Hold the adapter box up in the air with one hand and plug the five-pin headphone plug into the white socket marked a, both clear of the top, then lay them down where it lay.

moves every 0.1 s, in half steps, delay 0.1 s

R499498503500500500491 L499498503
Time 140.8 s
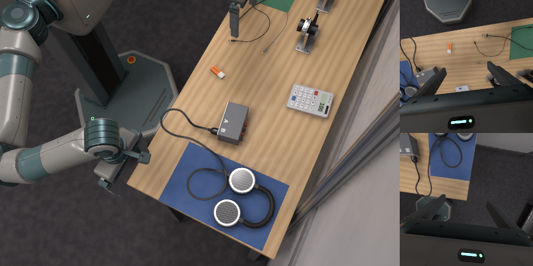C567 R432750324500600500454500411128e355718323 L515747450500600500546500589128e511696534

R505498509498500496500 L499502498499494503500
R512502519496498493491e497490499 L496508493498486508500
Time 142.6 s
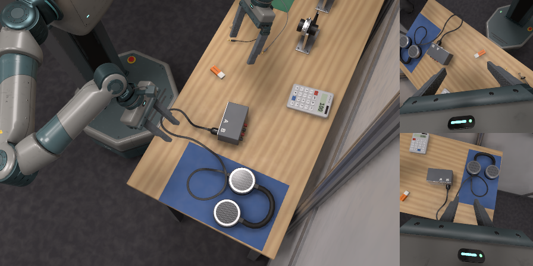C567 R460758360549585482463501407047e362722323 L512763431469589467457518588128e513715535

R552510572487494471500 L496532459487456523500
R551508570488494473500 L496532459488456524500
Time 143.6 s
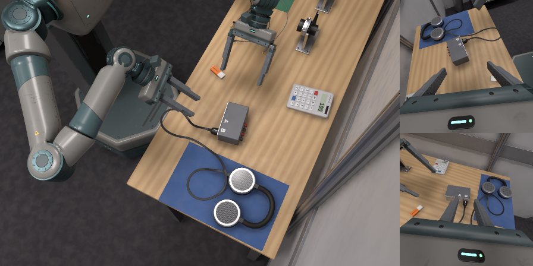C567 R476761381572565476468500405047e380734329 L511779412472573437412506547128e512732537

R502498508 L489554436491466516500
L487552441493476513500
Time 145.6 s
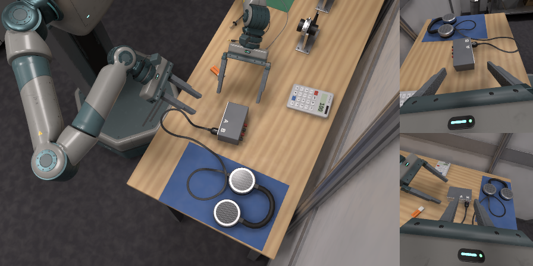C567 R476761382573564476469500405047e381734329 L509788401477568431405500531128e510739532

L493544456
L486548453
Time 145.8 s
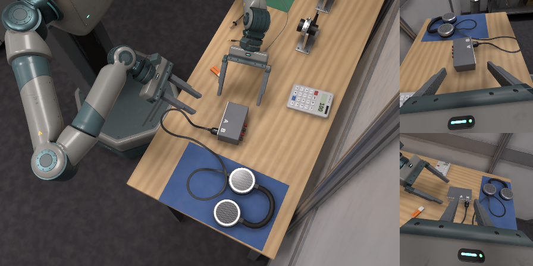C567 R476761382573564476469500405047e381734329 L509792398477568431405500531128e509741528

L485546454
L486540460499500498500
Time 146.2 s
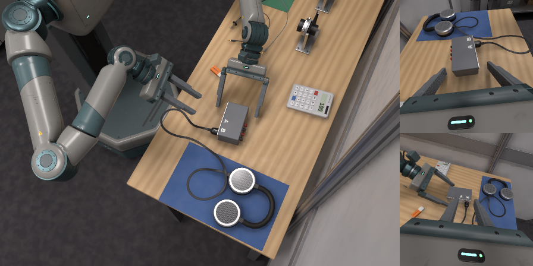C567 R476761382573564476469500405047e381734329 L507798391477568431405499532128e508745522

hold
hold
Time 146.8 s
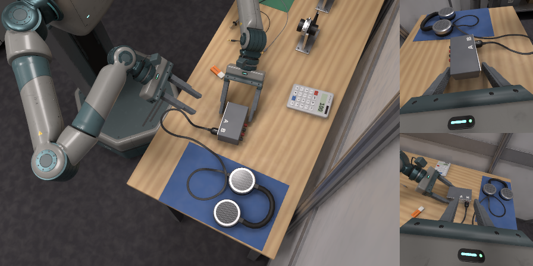C567 R476761382573564476469500405047e381734329 L506801389477568431405500532088e507746519

L499496503500500500460
L499496503500500500460
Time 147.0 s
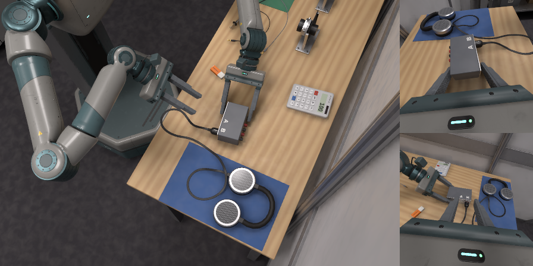C567 R476761382573564476469500405047e381734329 L506801388477568431405500532088e507746519

L496498502500500500460
L496498502500500500490
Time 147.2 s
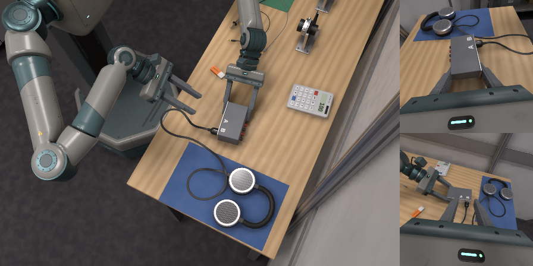C567 R476761382573564476469500405047e381734329 L507801389477568431405500531075e507746519

L496498502500500500490
L496498502500500500490
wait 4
R507504501 L499482503
R516510501 L499464503
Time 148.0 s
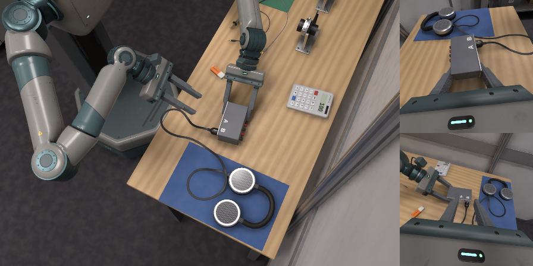C567 R476761382573564476469500405047e381734329 L507801389477568431405500531075e507746519

R529518498 L504440503
R536520499 L509420504
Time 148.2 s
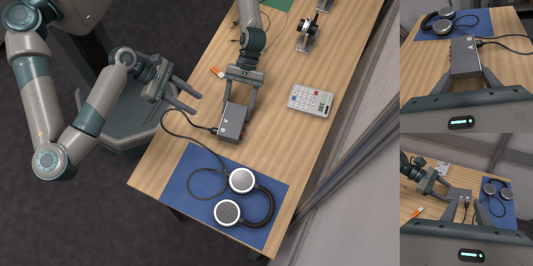C567 R478762381573564476469500405047e382735329 L507799389477569431405500532075e508744519

R540524499 L518406509496500500500
R545524499 L526402511
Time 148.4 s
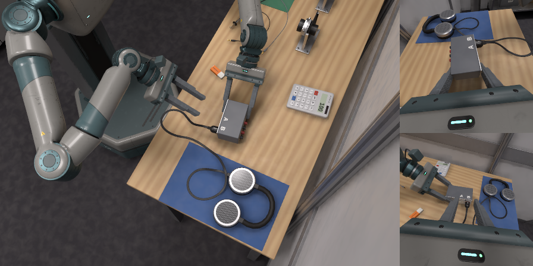C567 R481763381573564476469500405047e383737330 L507793389477569432405500532075e509740519

R542526498 L533408514
R540522499 L537422514
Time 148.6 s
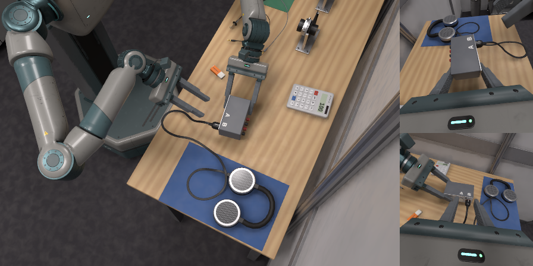C567 R484766381573564476469500405047e385738331 L510786389477569431405500532075e509737520

R533520498 L538442516
R527514499 L537458514
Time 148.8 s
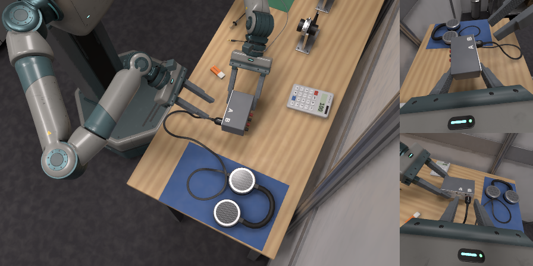C567 R486767380573565476469500405047e386739331 L512782390477569431405500532075e510735521

R516510501 L524476512
hold
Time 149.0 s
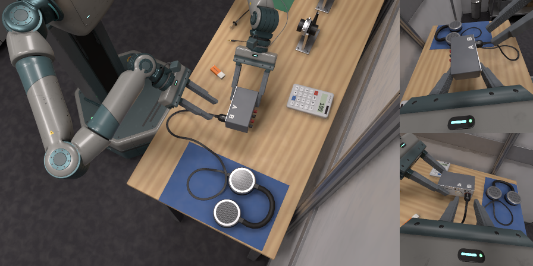C567 R489769380573564476469500405047e387740332 L515778391477569431405500532075e510733521

L505490504
L499492503496500502500
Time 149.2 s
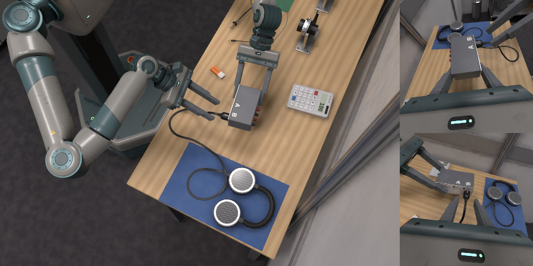C567 R490769380573564476469500405047e387740332 L516778392477569431405500532075e510733521

L499492503
hold
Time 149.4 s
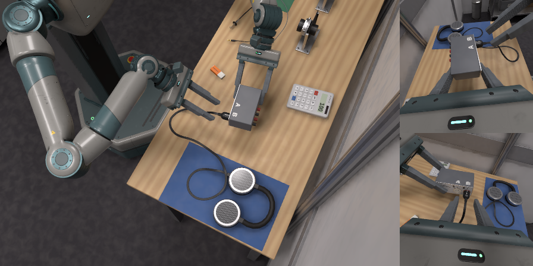C567 R490770380573564476469500405047e387740332 L517777392477568431405500532075e510733521

hold
R511506499500500500497
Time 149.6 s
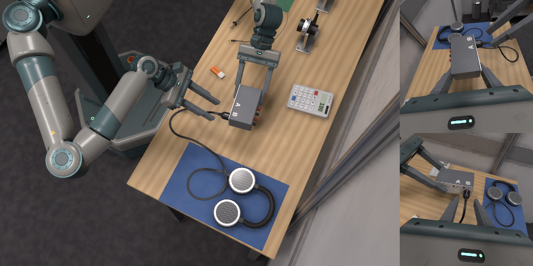C567 R490770380573564476469500405047e387740332 L517777392477568431405500532075e510734521

R522516495
R534526491499500498496
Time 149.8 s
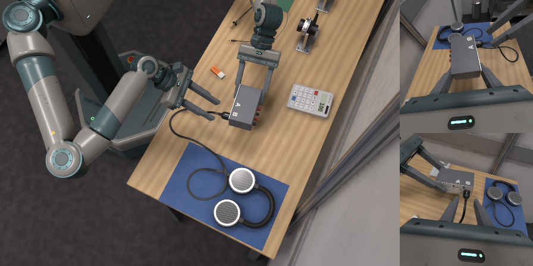C567 R491770380573564476469500405043e388740332 L517777392477568431405500532075e510734521

R537530489499502498495
R534528491
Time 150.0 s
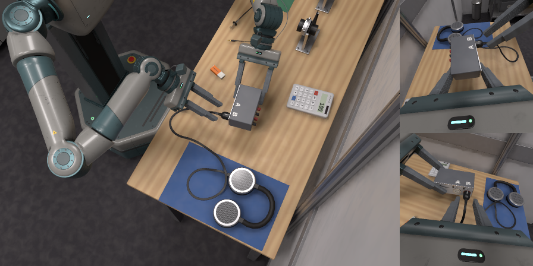C567 R494772379573564476469500405038e389742333 L517777392477568431405500532075e510734521

R528522492
R518514495
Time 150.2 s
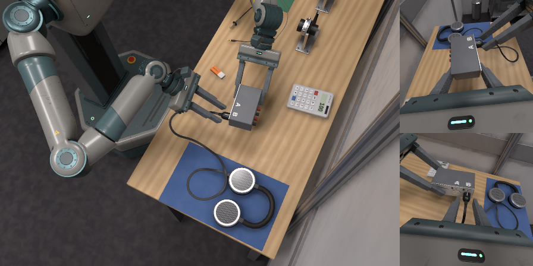C567 R497775378573564476468500405039e390743334 L517777392477568431405500532075e510734521

hold
R503502501
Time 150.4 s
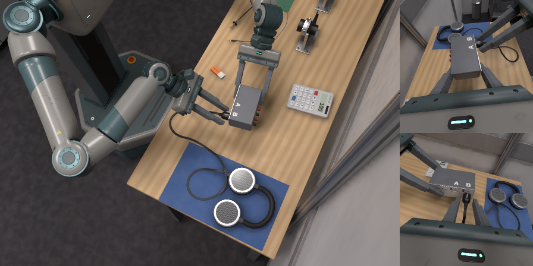C567 R498776378573564476468500405039e390744334 L517777392477568431405500532075e510734521

R498500501500500500461
hold
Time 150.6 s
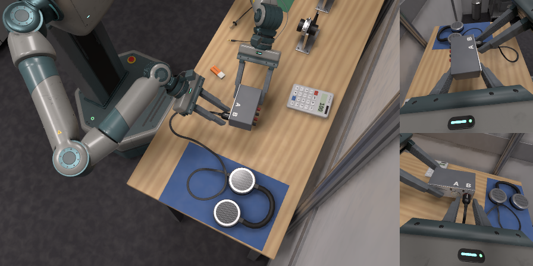C567 R498776377573564476468500405036e390744334 L517777392477568431405500532075e510734521

hold
R498496501
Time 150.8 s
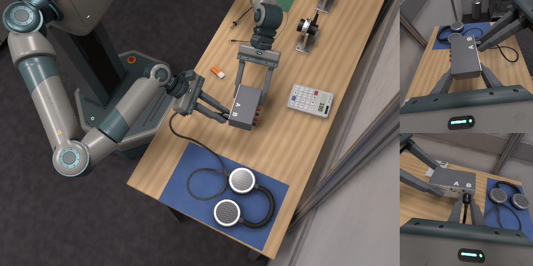C567 R498776378573564476468500405023e390744334 L517777392477568431405500532075e510734521

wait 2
R495496503 L497494504497498499500
R491498505
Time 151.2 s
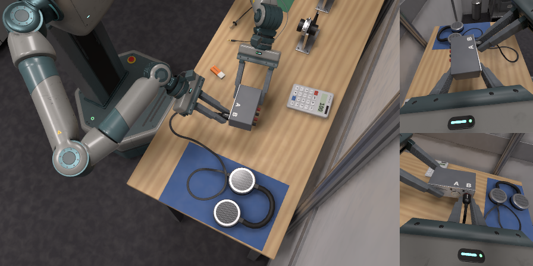C567 R498776377573564476468500405023e390744334 L517777392477568431405500532075e510734521

R485498506 L497494506497496499500
R481498508 L497494506497494499500
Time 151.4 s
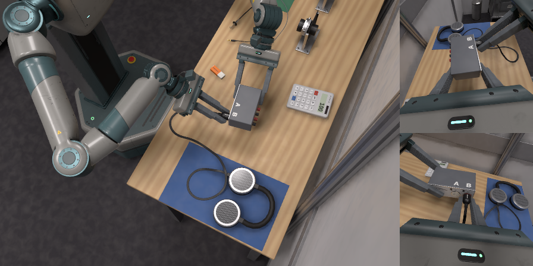C567 R498776378573564476468500405023e390744334 L516777392477568430405500532075e510734522

R480498509 L499494507496492497500
R477498508 L501494506496488497500
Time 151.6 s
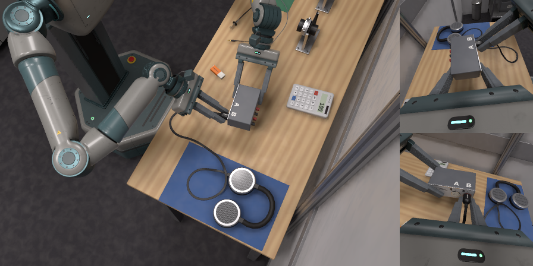C567 R497776378573564476468500405023e389744334 L515777392477568430405500532075e510734523

R475496509
R473496510 L507492505496486497500
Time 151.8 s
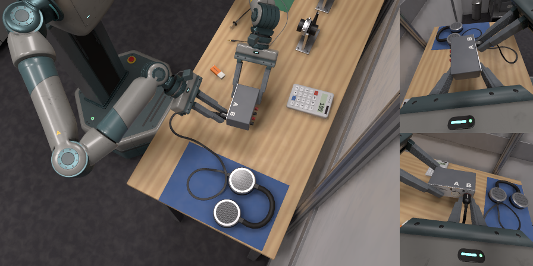C567 R496776378573564476468500405023e388744334 L514777392478568430405501531075e511734523

R472496511 L510492506496484497500e505484513
R471498513 L511492508498482496500e505482513
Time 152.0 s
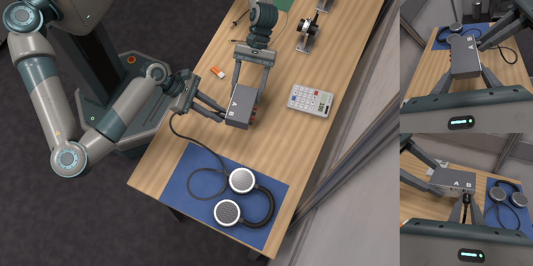C567 R495776379573563476468500405023e388744334 L514777393478568430405501531075e511733524

R474498519
R483496523 L505494504497492499500
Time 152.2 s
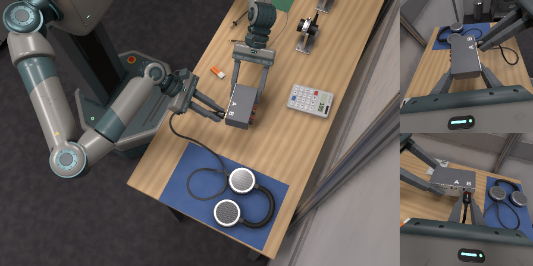C567 R493776379573564476468500405023e387744333 L516777393483568429403502525075e511731526

R498498530 L500496500498504501500
R508498536 L503496496497510504500
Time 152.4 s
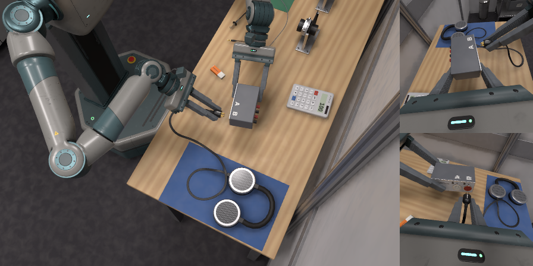C567 R491776381573564476468500405023e388744334 L516777393484568428403503524075e511731526

R515498537 L503496494500514504500
R521496534 L503496494498512505500
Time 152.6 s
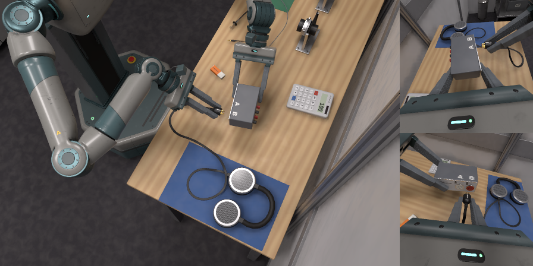C567 R492776384573564476468500405023e391745335 L516777393482568429404502527075e511732524

R522496525 L503496496499508503500
R522496516
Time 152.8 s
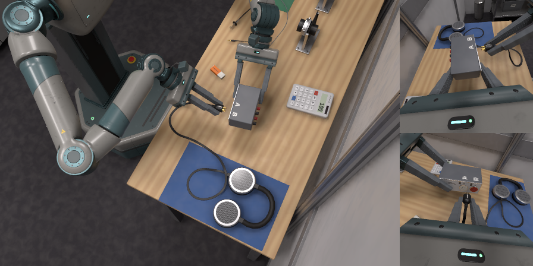C567 R494776386573564476468500405023e394745337 L517777392478568430405500530075e510732522

R520496508 L498494501
R515498503
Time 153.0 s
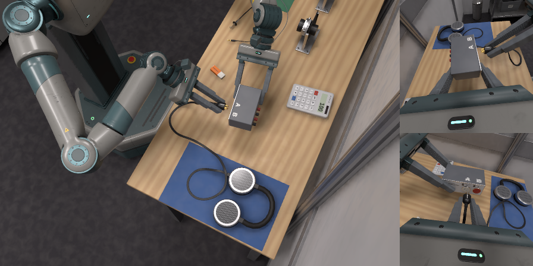C567 R496776387573564475468500405023e396745338 L517777392477568431405500531075e510732522

R510498502
hold
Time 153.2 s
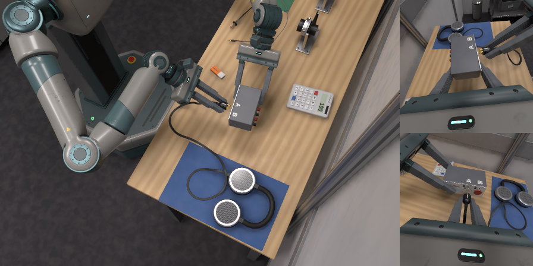C567 R497776387573564476468500405023e396745338 L517777392477568431405500531075e510732522

hold
hold
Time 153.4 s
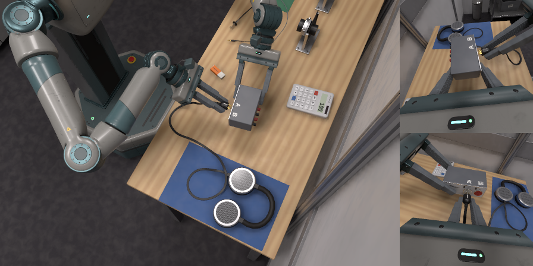C567 R498776387573564476468500405023e396746338 L517777392477568431405500531075e510732522

hold
R500498500500498500500
R502498499
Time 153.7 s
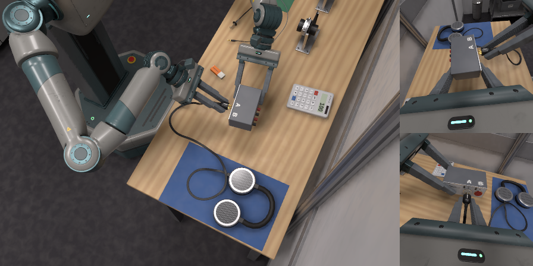C567 R498776387573564476468500405023e396745338 L517777392477568431405500531075e510732522

R504498498 L499494503496502502500
R508498498
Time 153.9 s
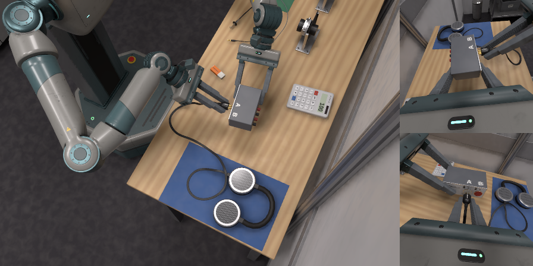C567 R498777387573564476469500405023e396745338 L517777392477568431405500531075e510732522

R511498499
R515498499 L498494501498502501500
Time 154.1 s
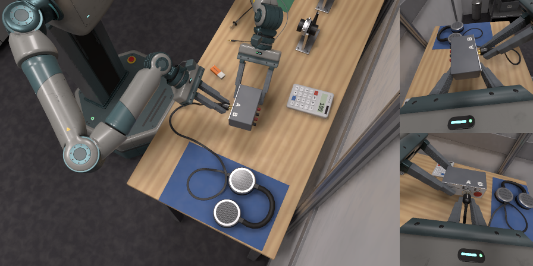C567 R499777386573564476469500405023e396745338 L517777392477568430405500532075e510733522

R517496498 L496494500498504501500
R520496496 L493494499499506503500
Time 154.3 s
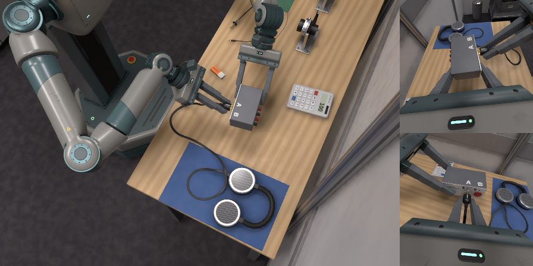C567 R500777386573564476469500405023e396745338 L518777392477568430405500531075e510733522

R524496494 L488494499499508503500
R528496492 L486496499499510503500
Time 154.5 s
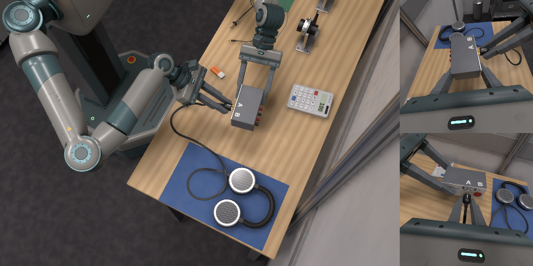C567 R501777386573565476469500405023e397745338 L519777392478568430405500531075e510733521

R529496491501500497500 L482496500498512505500
R529496491 L478496501498514505500
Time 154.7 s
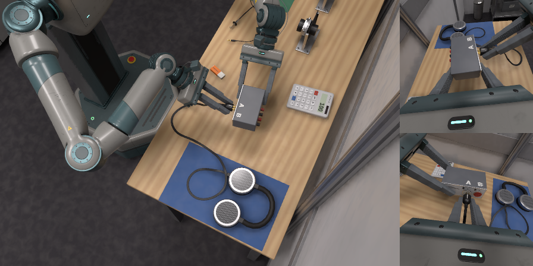C567 R502777386572565477469500405023e398745338 L520777391478568430405500530075e510732521

hold
R520496494
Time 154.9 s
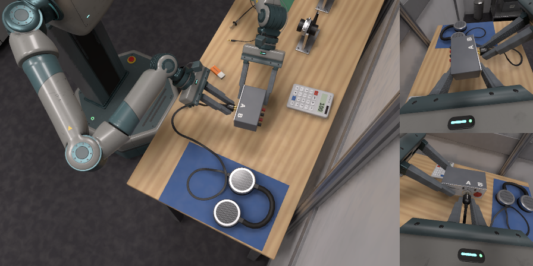C567 R503777385572565477469501405023e398744338 L521777391478568430405500530075e510733521

R508496498 L468494503499512503500
R496496502 L467494506498508501500
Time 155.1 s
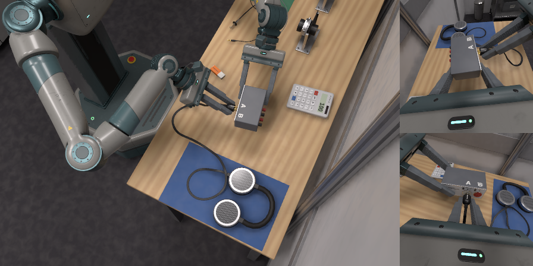C567 R503777385572565477469501405023e398744338 L521777391478568430405500530075e510733521

R485496506 L467494506498506501500
R480496509 L472494508497502499500
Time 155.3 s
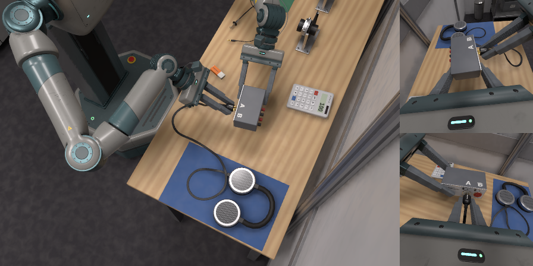C567 R502777385572565477469501405023e398744338 L519777392479568430404500529075e510732521

R484498508
hold
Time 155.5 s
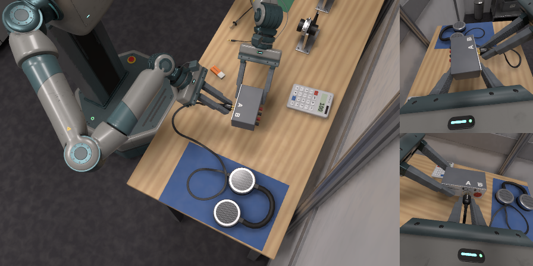C567 R500776386573564477469501405023e397745338 L518777392479568430404501529075e511732522

hold
R498498501
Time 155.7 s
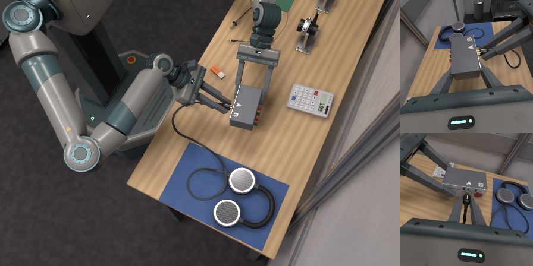C567 R500777386573564477469501405023e396745338 L517777392479568430405501530075e511732523

hold
hold
R506496499 L496496502499504503500
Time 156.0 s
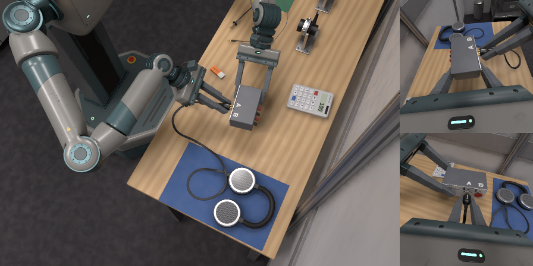C567 R500777386573564477469501405023e396745338 L517777392479568430405501530075e511732523

R515496494 L496496500499508503500
R523496492 L497496499500510504500
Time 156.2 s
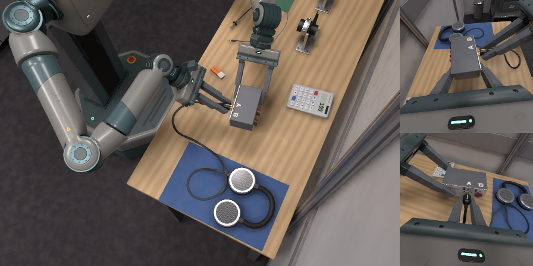C567 R500777386573564477469501405023e397745338 L517777392478568430405500530075e510733522

R528496489 L495496498500512504500
R529496491 L493496499500512504500
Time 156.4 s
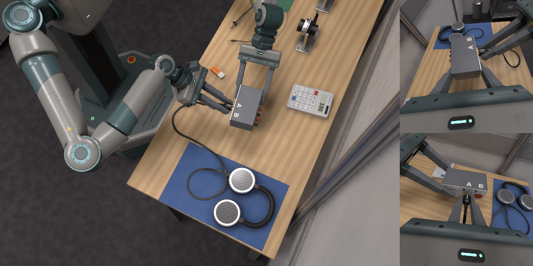C567 R502777386573565477469502405023e397745338 L518777391477568430405500531075e510733521

R531496490 L488496499500514504500
R525496491 L485496501
